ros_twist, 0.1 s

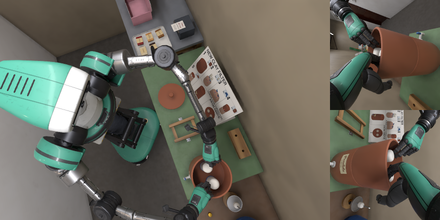R 675 -153 272, 53 3 -84, -9 100 -2, 52, tips 15 13 124, 24 80 125, 6 81 125, -10 40 66, -21 39 59. L 660 31 266, 53 3 -85, -10 99 -3, 30, tips 15 -24 124, 24 -70 125, 7 -69 125, -10 -40 66, -22 -39 59. Base. Camera 501 -15 1191, -16 19 -97, 93 37 -9

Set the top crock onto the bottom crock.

right_twist: {linear: {x: -0.001, y: -0.003, z: 0.061}, angular: {x: 0.02, y: 0.04, z: -0.04}}
right_gripper: {position: 0.052}
right_thumb: {thumb_x: 0.000, thumb_y: 0.000, thumb_z: 0.000}
right_index: {index_x: 0.000, index_y: 0.000, index_z: 0.000}
right_middle: {middle_x: 0.000, middle_y: 0.000, middle_z: 0.000}
right_ring: {ring_x: 0.000, ring_y: 0.000, ring_z: 0.000}
right_little: {little_x: 0.000, little_y: 0.000, little_z: 0.000}
left_twist: {linear: {x: 0.001, y: 0.000, z: 0.058}, angular: {x: 0.00, y: 0.00, z: 0.00}}
left_gripper: {position: 0.032}
left_thumb: {thumb_x: 0.000, thumb_y: 0.000, thumb_z: 0.000}
left_index: {index_x: -0.008, index_y: -0.010, index_z: -0.003}
left_middle: {middle_x: 0.000, middle_y: 0.000, middle_z: 0.000}
left_ring: {ring_x: 0.000, ring_y: 0.000, ring_z: 0.000}
left_little: {little_x: 0.000, little_y: 0.000, little_z: 0.000}
cmd_vel: {linear: {x: 0.000, y: 0.000}, angular: {z: 0.00}}
